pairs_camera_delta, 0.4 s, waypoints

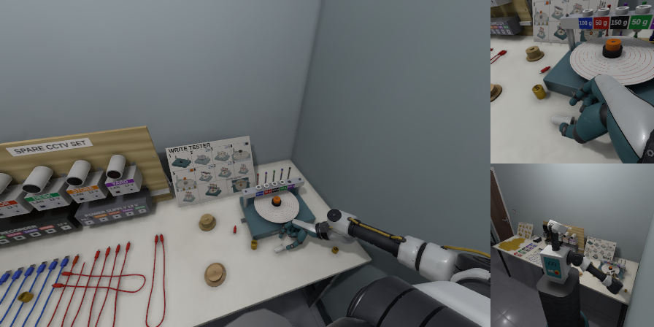R 161 311 715, -64 74 20, -43 -56 71, 21, tips 15 21 125, 15 72 125, 7 43 74, -10 40 66, -21 39 59. Base. Camera 736, 0 -78 -62

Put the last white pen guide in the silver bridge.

position x=+2 y=+27 z=+14 rotation rx=+0.0 ry=+0.0 rz=+0.0 grip=+1 thumb thumb_x=+0 thumb_y=-1 thumb_z=+0 index index_x=+0 index_y=+1 index_z=+0 middle middle_x=+0 middle_y=+0 middle_z=+0 ring ring_x=+0 ring_y=+0 ring_z=+0 little little_x=+0 little_y=+0 little_z=+0 | base forward=+0 left=+0 turn_left=+0.0
